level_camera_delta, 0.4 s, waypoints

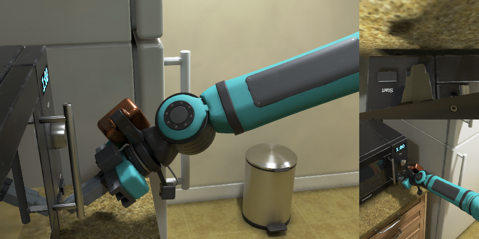R -174 398 568, -82 53 -20, 34 17 -92, 0. Camera 1354, 0 40 92, 100 1 0

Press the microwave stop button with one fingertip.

R493500499500500499500
